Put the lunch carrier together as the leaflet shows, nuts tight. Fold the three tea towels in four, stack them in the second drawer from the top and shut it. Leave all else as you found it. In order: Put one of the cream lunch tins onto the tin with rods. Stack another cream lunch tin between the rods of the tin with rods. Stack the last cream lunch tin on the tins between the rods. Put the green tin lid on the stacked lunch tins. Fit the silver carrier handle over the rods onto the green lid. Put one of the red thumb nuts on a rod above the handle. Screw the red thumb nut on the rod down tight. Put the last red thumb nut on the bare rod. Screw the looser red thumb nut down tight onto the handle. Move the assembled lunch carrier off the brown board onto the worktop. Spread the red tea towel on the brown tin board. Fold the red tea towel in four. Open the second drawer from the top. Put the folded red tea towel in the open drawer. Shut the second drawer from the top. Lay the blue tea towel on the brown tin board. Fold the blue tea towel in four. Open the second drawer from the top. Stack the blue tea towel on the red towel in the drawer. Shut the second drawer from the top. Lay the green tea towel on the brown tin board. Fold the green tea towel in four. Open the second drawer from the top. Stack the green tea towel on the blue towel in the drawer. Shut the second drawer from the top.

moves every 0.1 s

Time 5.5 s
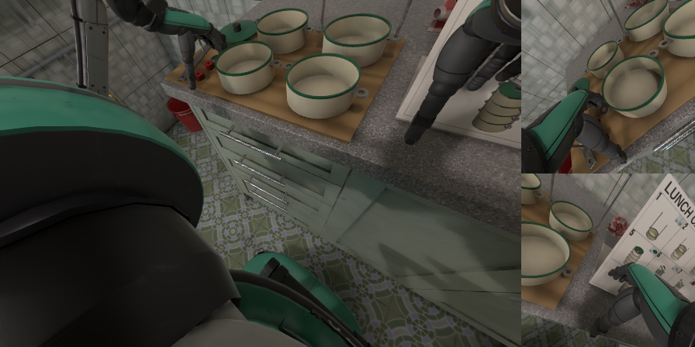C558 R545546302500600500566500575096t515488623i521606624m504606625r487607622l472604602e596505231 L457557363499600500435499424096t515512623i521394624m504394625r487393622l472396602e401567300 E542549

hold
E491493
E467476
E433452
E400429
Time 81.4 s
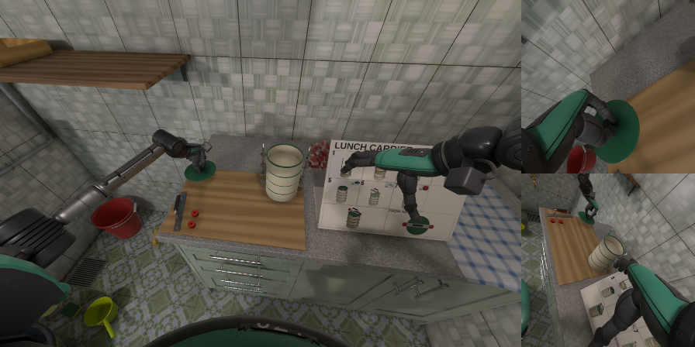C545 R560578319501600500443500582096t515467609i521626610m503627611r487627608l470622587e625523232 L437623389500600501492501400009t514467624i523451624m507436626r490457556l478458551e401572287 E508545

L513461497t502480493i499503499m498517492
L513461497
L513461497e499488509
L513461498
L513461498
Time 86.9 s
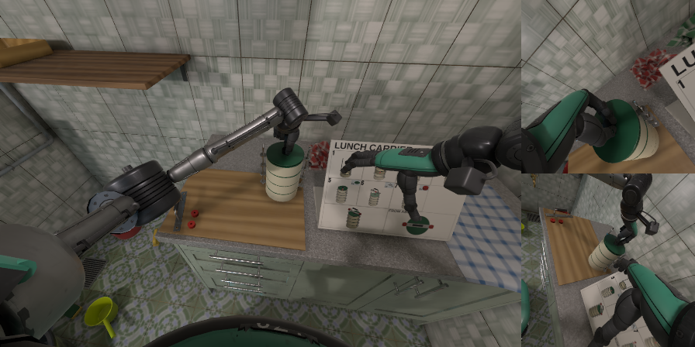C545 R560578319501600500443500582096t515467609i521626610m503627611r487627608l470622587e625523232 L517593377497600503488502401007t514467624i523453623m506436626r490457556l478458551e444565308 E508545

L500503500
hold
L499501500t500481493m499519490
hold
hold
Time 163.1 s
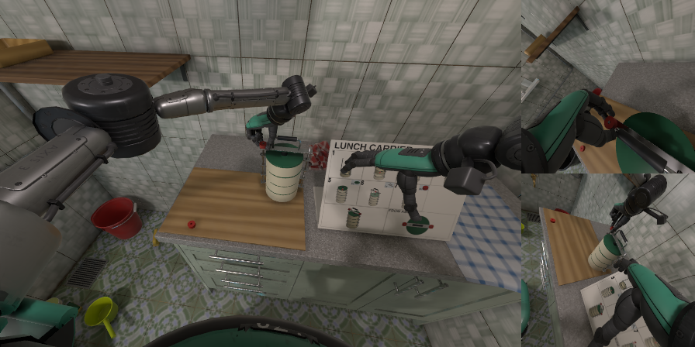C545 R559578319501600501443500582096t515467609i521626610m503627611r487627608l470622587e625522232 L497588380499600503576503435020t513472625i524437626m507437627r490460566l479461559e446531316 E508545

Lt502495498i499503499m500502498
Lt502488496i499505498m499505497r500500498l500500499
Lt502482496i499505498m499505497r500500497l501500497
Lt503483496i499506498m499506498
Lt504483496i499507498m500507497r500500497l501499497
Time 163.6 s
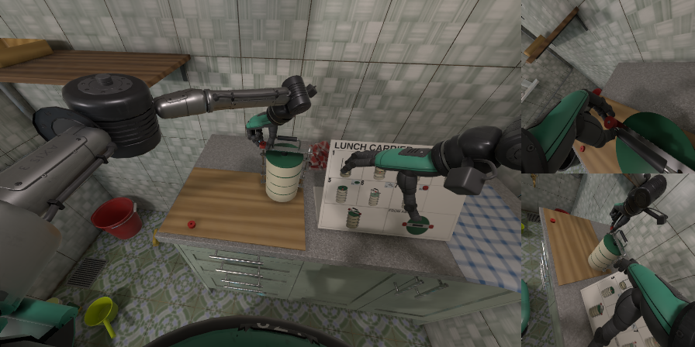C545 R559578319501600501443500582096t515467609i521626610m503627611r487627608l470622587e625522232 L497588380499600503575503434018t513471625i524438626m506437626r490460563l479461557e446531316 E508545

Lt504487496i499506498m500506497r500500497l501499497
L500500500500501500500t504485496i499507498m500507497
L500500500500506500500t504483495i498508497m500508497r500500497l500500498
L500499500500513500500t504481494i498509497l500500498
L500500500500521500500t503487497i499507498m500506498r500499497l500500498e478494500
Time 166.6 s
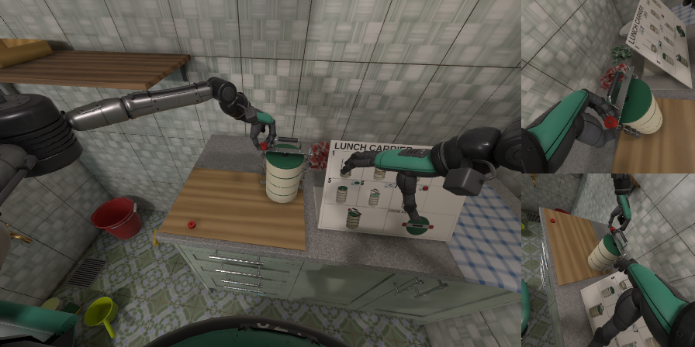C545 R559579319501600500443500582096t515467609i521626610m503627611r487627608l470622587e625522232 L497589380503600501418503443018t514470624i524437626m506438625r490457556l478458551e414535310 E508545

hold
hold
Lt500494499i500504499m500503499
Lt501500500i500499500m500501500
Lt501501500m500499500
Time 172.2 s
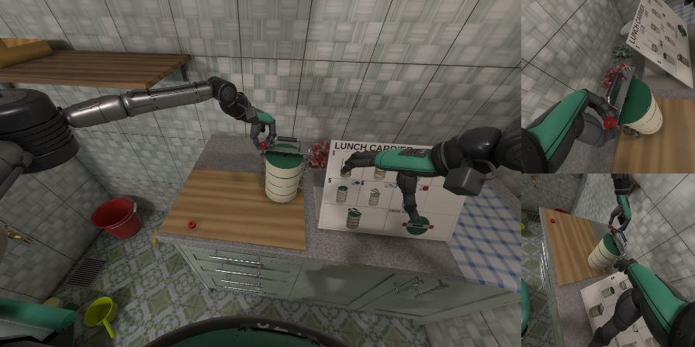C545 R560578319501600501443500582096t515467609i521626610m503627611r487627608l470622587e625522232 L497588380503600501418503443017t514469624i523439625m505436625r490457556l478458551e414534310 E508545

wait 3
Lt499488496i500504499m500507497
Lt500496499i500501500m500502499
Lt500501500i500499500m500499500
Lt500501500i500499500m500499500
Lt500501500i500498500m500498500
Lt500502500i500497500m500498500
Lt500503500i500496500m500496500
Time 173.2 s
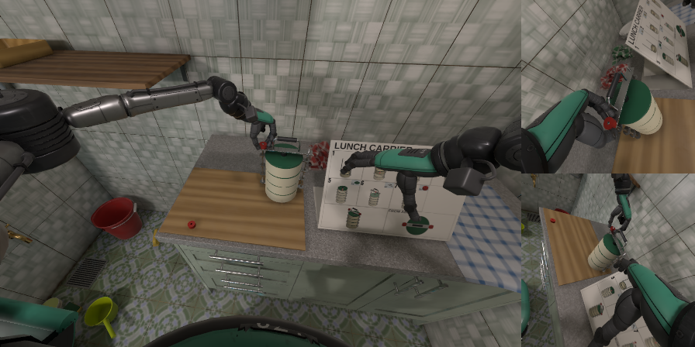C545 R559578319501600501443500582096t515467609i521626610m503627611r487627608l470622587e625522232 L497588380503600501418503443022t514472624i524436625m505434625r490457556l478458551e414534310 E508545

Lt500503500m500498500
Li500498500r500501504l500501503
Lt501501500i500498500r500501503
L500500500500499500500m501500500r500502507l501502506
L500500500500493500500r500501504l500501503
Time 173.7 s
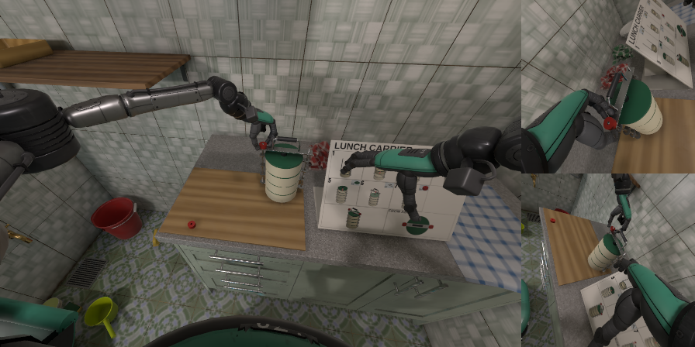C545 R559578319501600500443500582096t515467609i521626610m503627611r487627608l470622587e625522232 L497588380503600501419503441028t515475624i524432625m506432625r490459561l478460555e414534310 E508545

L500500500500485500500l500500503
L500499499499476500500r500500502l500500502e499486500
L500499499499469500500r500500502
L501500500500466500500i500499500r500500502
L501500500500465500500r500500502l501500501
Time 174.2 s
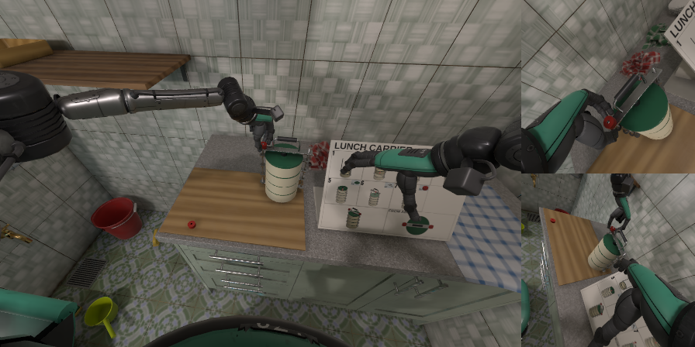C545 R559578319501600501443500582096t515467609i521626610m503627611r487627608l470622587e625522232 L497588380502600502458503409028t515475624i524431625m506432625r490459564l478460558e414528310 E508545

L501500500500465500500
L500500501500465500500e521494507
L500500501500465501500l500501501
L501499501500465501500r500501501
L501500500499465500500
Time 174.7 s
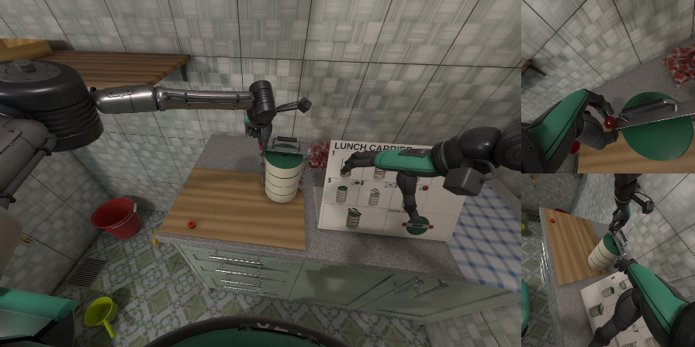C545 R559578319501600501443500582096t515467609i521626610m503627611r487627608l470622587e625522232 L497588380501600504521504402029t515475624i524431625m506432625r490460566l478461559e426527314 E508545

L501500500499465500500e534501506
L500500500499465501500
L500500500500466501500
L501500500500472500500
L501500500500480500500t500497500i500502500m500503500
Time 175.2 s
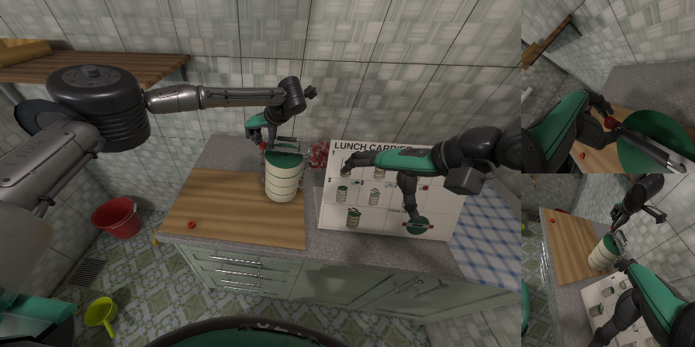C545 R559578319501600501443500582096t515467609i521626610m503627611r487627608l470622587e625522232 L497588380499600503572503430029t515475624i524431625m506432625r490460566l478461560e443528316 E508545

L500500500500490500500t500491500i500507500m500509500
L499500499500497500500t500497500i500511500m500511500
Li500503500m500501499
L500500500t502494498i500498500m499501498r500499499l501500499
Lt503486496i499499499m499503497r500500497l501499497
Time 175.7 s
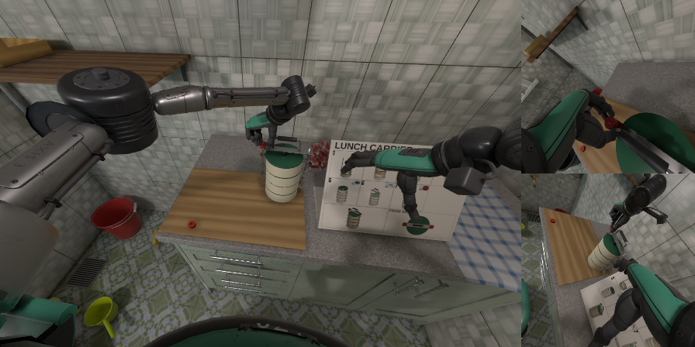C545 R560578319501600501443500582096t515467609i521626610m503627611r487627608l470622587e625522232 L497588380499600503575503434021t513472624i524436625m506435625r490460566l479461559e446529316 E508545

Lt502487497i499501499
Lt503487497i499503499m500506498r500500497
L500499500500501500500t503487496i499505498m500507497r500500497l501500498
L500499500500506500500t504486496i499506498m500508497l501500498e496494500
L500499501500513500500r500500497l500500498
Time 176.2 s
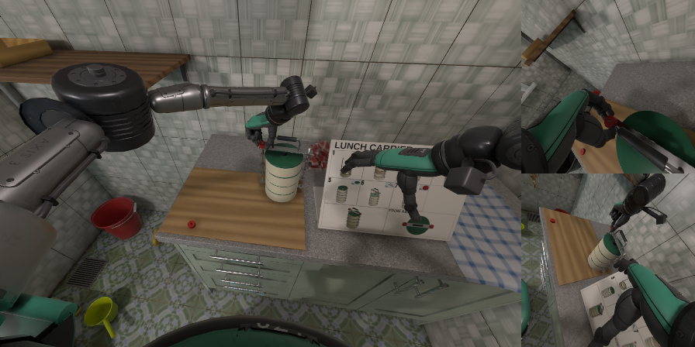C545 R559578319501600500443500582096t515467609i521626610m503627611r487627608l470622587e625522232 L497588380499600503571503430018t514469624i523435625m506436625r490460561l479460555e445528316 E508545

L500499500500521500500t503488496m500508497r500500497l500500498
L500499499500527500500t501490497i500505499m500507498l500500498
L500500499500530500500r500499497l500499498
L500500499500530499500t499490498l500499498
L501499498500530499500e471497495
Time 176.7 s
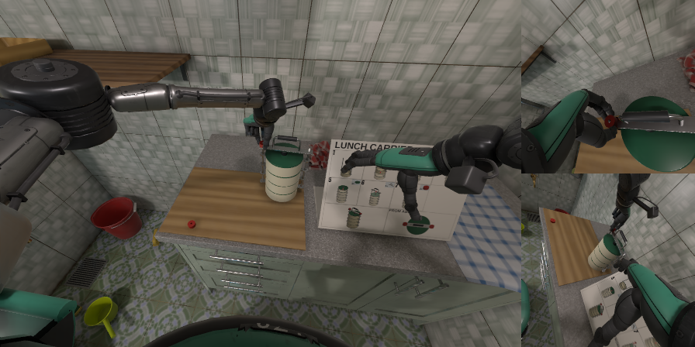C545 R560578319501600501443500582096t515467609i521626610m503627611r487627608l470622587e625522232 L497588380500600503527503404018t515469624i524435625m506436625r490459557l478459552e431527315 E508545

L501500498500530500500
L501500499500530500500r500499499l500499499
L500500499500530499500e476501493
L500499499500531499500
L500499499500531499500t500490497i499504499r499498499
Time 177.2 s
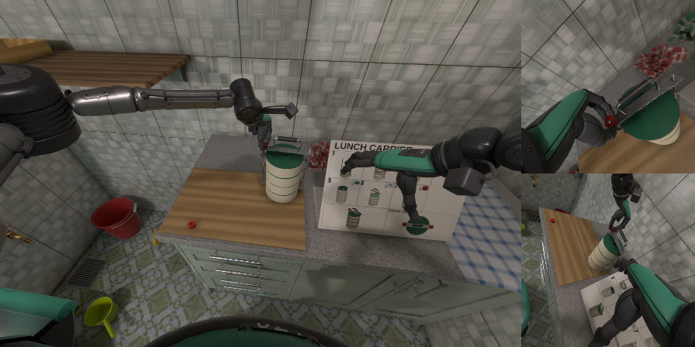C545 R560579319501600500443500582096t515467609i521626610m503627611r487627608l470622587e625522232 L497588380501600502477503403018t514469624i524436625m506436625r490458556l478458551e418527312 E508545

L500500499500530499500
L500500499501530499500
L500499499501530500500
L500499499501529500500
L500499500500524500500
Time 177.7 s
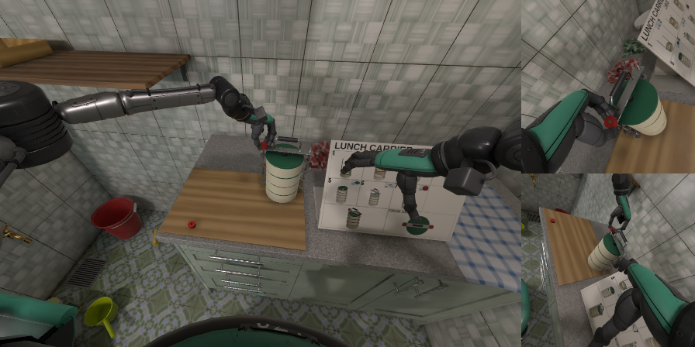C545 R560578319501600501443500582096t515467609i521626610m503627611r487627608l470622587e625522232 L497588380503600502426503433018t514469624i524436625m506436625r490457556l478458551e413531310 E508545

L500499500500518500500e501505500
L501499499500510500500
hold
Lt500489496m500507497
Lt500490497
hold
L500499500
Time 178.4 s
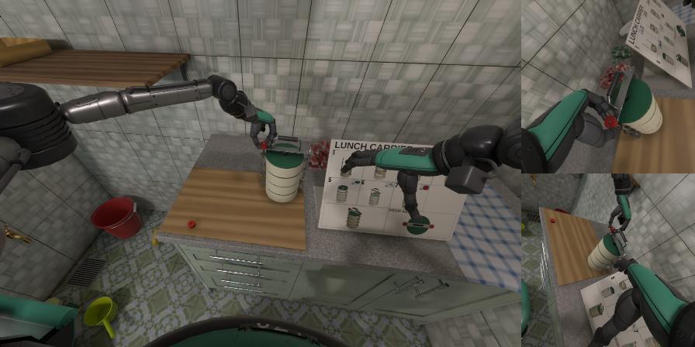C545 R559578319501600500443500582096t515467609i521626610m503627611r487627608l470622587e625522232 L497588380503600501418503442018t514469624i524436625m506436625r490457556l478458551e414532310 E508545

Lt500495499i500502500m500503499
Lt500499500i500499500m500500501
Lt500501500m500499500
Lt500501500i500498500m500498500
Lt500502499i500497500m500498499
Lt500502500i500497500m500497500
Lt500502500i500499500
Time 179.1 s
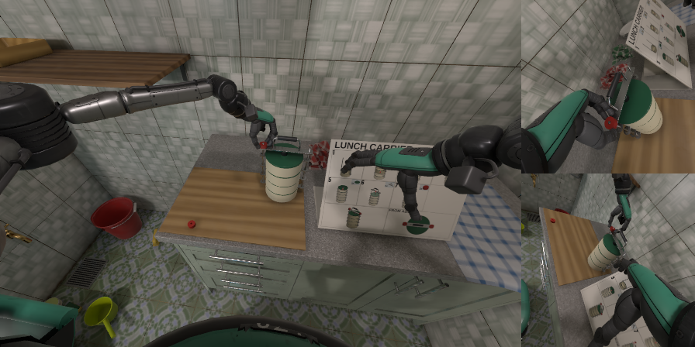C545 R559578319501600501443500582096t515467609i521626610m503627611r487627608l470622587e625522232 L497588380503600501418503442025t513473624i524432625m506433625r490457556l478458551e414532310 E508545

Lt500502500m500498500r500501501l500500501
L500500500500497500500t501502500i500499500r500502504l500502504
L500500500500490500500r500501503l500501503
L500500500500480500500r500501506l501502505
L500500499500472500500t501500500l501500503
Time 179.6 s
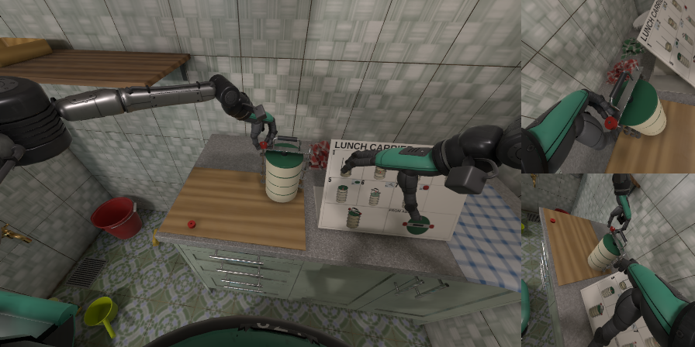C545 R559578319501600500443500582096t515467609i521626610m503627611r487627608l470622587e625522232 L497588380503600501432503427028t514475624i524432625m506431625r490459561l478460555e413530310 E508545

L500500499500467500500t501500500r500500502l500500503
L500500500500465500500r500500502l500500502
L500500501500465500500r500500502e515489505
L501500500499465500500
L501499501499465501500r500500502l501500501
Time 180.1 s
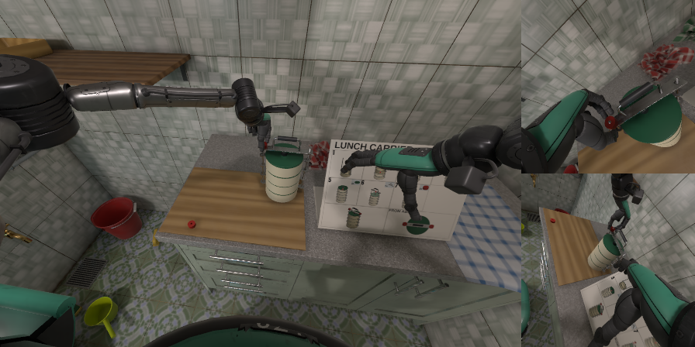C545 R559578319501600501443500582096t515467609i521626610m503627611r487627608l470622587e625522232 L497588380502600503489503401028t515475624i524431625m506431625r490459564l478460558e419525312 E508545

L501500501500465501500
L501501500500465501500l501500501
L500501500500465500500r500501501e531500506
L500500500499465500500
L500499501499465500500
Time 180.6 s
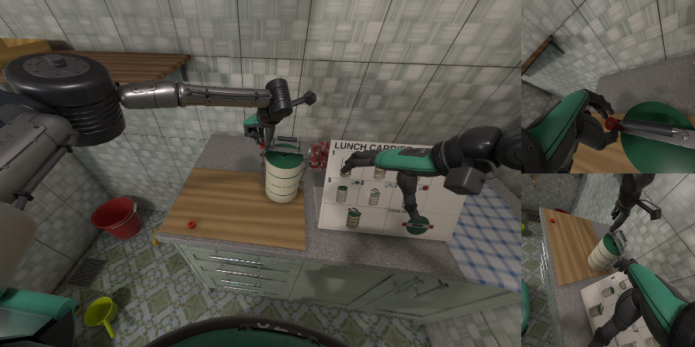C545 R559578319501600501443500582096t515467609i521626610m503627611r487627608l470622587e625522232 L497588380500600503551503414028t515475624i524431625m506431625r490460566l479460559e435525315 E508545

L501500500499469501500
L501500500500476501500
L500500500500485500500t500495500i500504500m500506500
L499500500500493500500t501500500i500510500m500511500
Lt501500500i500511500
